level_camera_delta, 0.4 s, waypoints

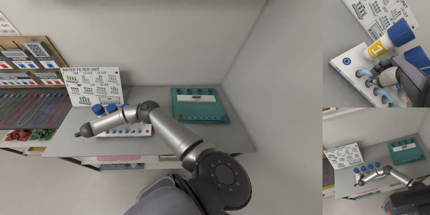R -334 613 314, 0 100 -1, -2 1 100, 7, tips 12 30 105, 20 49 105, 5 49 105, -9 36 47. Base. Head -31 52. Camera 695, 0 78 62, 100 0 0

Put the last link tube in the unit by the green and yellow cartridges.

R500504500500500500499t500498500i500501500m500501500r500500500 B500500500
